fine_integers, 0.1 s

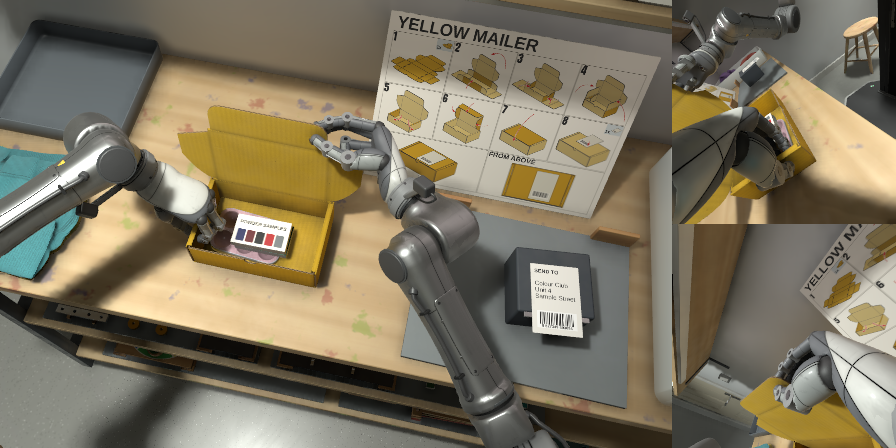R 657 119 227, 1 100 0, 99 -1 -11, 4, tips 17 42 132, 25 62 134, 6 63 133, -11 44 69. L 538 307 54, 0 -1 -100, 1 100 -1, 5, tips 17 -42 132, 25 -64 134, 6 -63 133, -11 -44 68. Base. Camera 166 0 969, 43 8 -90, 22 -98 2
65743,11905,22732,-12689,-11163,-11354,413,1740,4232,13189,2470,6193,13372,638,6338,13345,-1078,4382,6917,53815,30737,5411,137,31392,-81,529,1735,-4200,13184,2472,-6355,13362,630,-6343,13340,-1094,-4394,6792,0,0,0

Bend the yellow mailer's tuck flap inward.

65798,11906,22713,-12698,-11136,-11358,1648,1628,3426,13422,2540,6683,13504,697,6773,13472,-1078,4334,7203,53852,30712,5469,131,31380,-73,0,1735,-5200,12884,2387,-5794,13177,630,-5743,13140,-1094,-4394,6492,-5,-5,2
